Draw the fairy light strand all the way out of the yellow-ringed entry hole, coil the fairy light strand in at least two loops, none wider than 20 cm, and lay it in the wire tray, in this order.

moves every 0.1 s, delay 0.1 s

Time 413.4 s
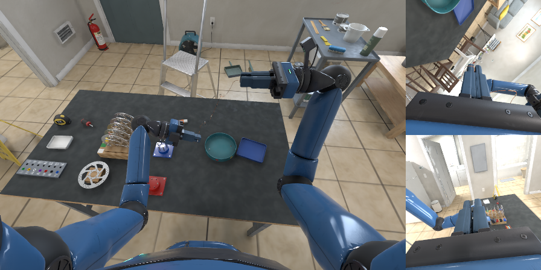C553 R523571352400504507507500600008e568630298 L495648357594534496533415542002e443644281

hold
hold
hold
hold
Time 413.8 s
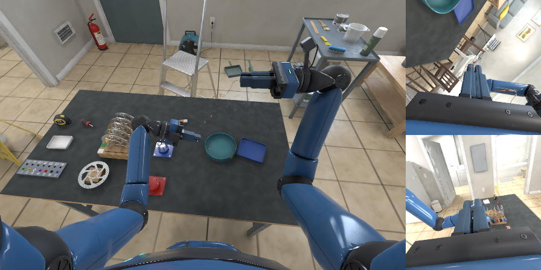C553 R523571352400504507507500600008e568630298 L495648357594534496533415542002e443644281

hold
hold
hold
hold
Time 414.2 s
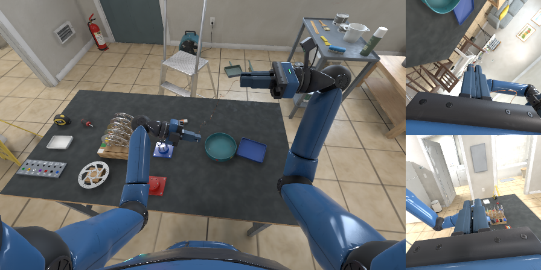C553 R523571352400504507507500600008e568630298 L495648357594534496533415542002e443644281

hold
hold
hold
hold
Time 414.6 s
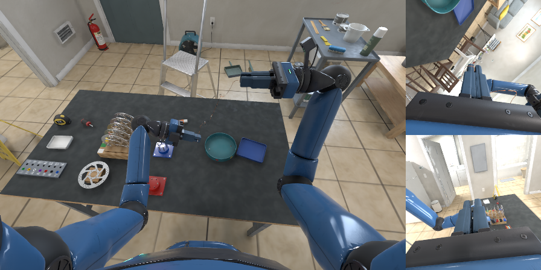C553 R523571352400504507507500600008e568630298 L495648357594534496533415542002e443644281

hold
hold
hold
hold
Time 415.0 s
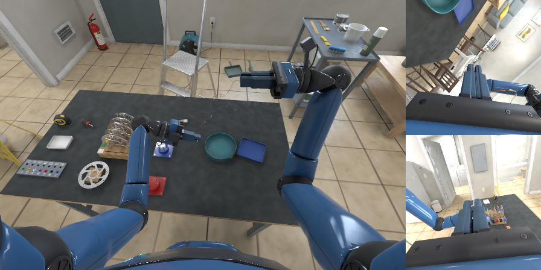C553 R523571352400504507507500600008e568630298 L495648357594534496533415542002e443644281

hold
hold
hold
hold
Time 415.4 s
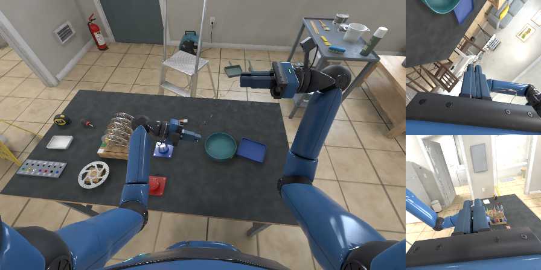C553 R523571352400504507507500600008e568630298 L495648357594534496533415542002e443644281

hold
hold
hold
hold
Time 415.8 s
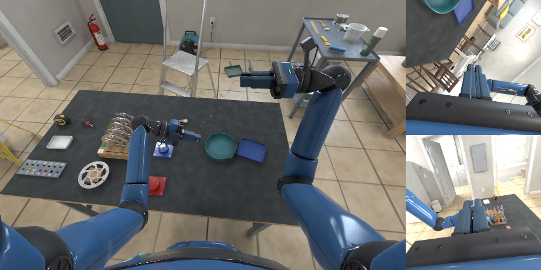C553 R523571352400504507507500600008e568630298 L495648357594534496533415542002e443644281

hold
hold
hold
hold
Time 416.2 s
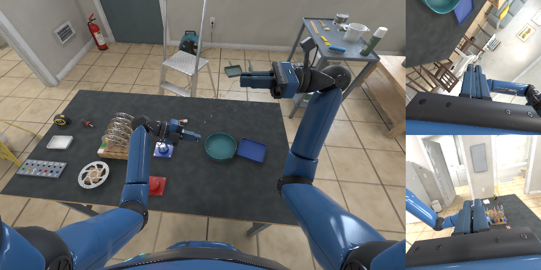C553 R523571352400504507507500600008e568630298 L495648357594534496533415542002e443644281

hold
hold
hold
hold
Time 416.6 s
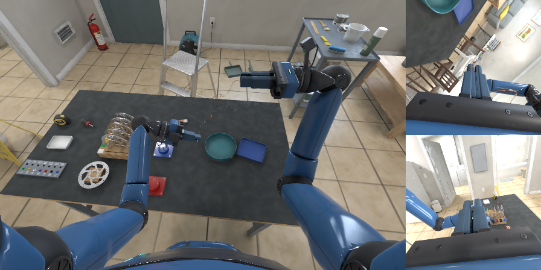C553 R523571352400504507507500600008e568630298 L495648357594534496533415542002e443644281

hold
hold
hold
hold
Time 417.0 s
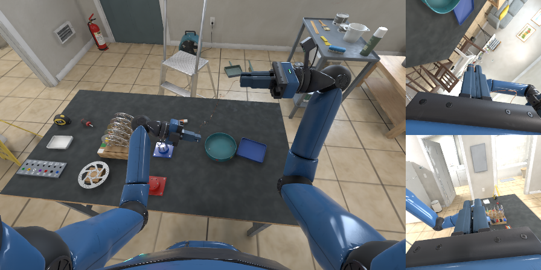C553 R523571352400504507507500600008e568630298 L495648357594534496533415542002e443644281

hold
hold
hold
hold
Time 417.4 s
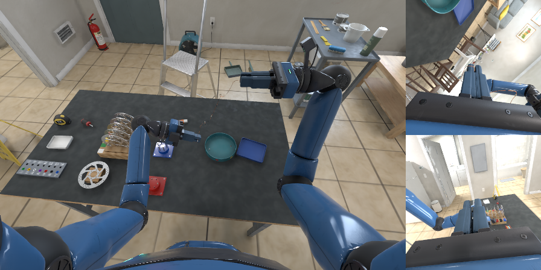C553 R523571352400504507507500600008e568630298 L495648357594534496533415542002e443644281

hold
hold
hold
hold
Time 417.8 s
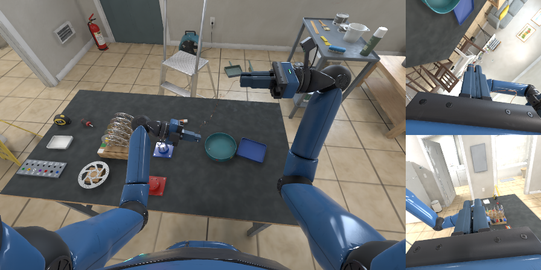C553 R523571352400504507507500600008e568630298 L495648357594534496533415542002e443644281

hold
hold
hold
hold
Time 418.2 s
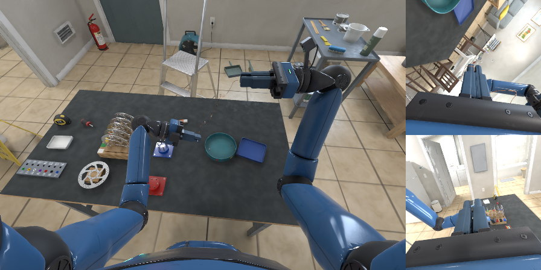C553 R523571352400504507507500600008e568630298 L495648357594534496533415542002e443644281

hold
hold
hold
hold
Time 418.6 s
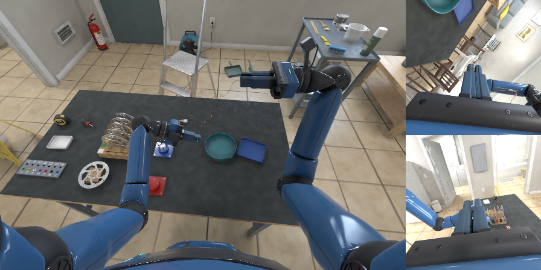C553 R523571352400504507507500600008e568630298 L495648357594534496533415542002e443644281

hold
hold
hold
hold
